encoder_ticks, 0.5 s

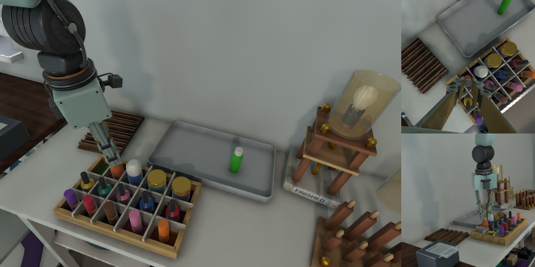R joints -16 36 127 -17 11 42, 654 163 117, 14 -1 -99, -16 -99 -1, 22. Torso joints 76. Base. Camera 556 -288 589, 50 55 -67, 79 -61 9
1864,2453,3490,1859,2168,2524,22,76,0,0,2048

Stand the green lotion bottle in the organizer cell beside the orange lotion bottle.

1863,2442,3489,1873,2179,2510,37,76,0,0,2048
